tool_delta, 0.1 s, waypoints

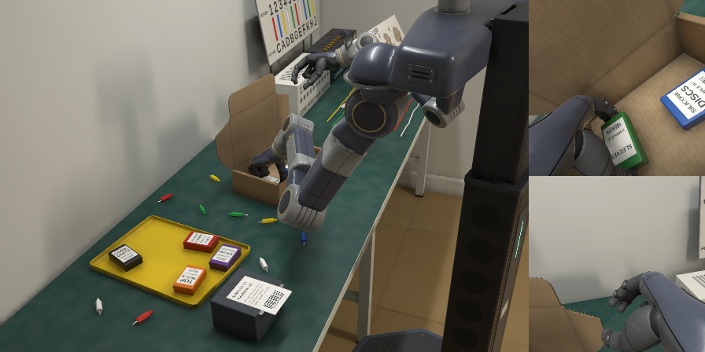R 82 620 1673, -63 65 -42, -67 -18 72, 32, tips 15 23 125, 24 70 126, 6 70 125, -10 40 66, -22 39 59. L -27 833 1415, 0 100 -1, 81 -1 -59, 73, tips 15 -3 124, 24 -91 125, 6 -91 125, -10 -43 56, -22 -42 51. Base. Camera 858, -3 50 87, 100 5 0

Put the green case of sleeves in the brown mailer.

R500500501500500499501t500500500i500499500m500500500r500500500l500500499 L500501504500500500486t501478499i498512500m500510499r500501500l500500500 B500500500
